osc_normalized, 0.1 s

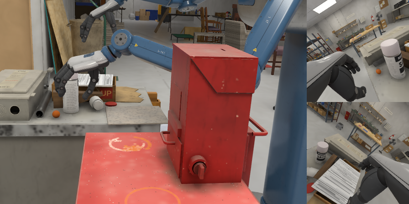R 749 -365 1089, 0 0 -100, 100 0 0, 136, tips 21 -15 175, 30 148 177, 6 149 178, -18 150 173, -40 147 146. L 842 74 937, 26 -13 -96, -97 -4 -25, 63, tips 22 -26 176, 30 -110 178, 6 -112 178, -18 -114 173, -39 -117 155. Camera 729 1420 1302, -13 -95 -28, -99 13 4

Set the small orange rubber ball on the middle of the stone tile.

[0.000, 0.000, 0.000, 0.000, 0.000, 0.000, -1.00, 0.000, 0.000, 0.000, 0.000, 0.000, 0.000, 0.000, 0.000, 0.000, 0.000, 0.000, 0.000, 0.000, 0.000, 0.000, 0.034, -0.111, -0.070, -0.013, -0.028, 0.012, -0.03, 0.008, -0.002, -0.002, 0.000, -0.008, 0.000, 0.000, 0.000, 0.000, 0.000, 0.000, 0.000, 0.000, 0.011, 0.000]
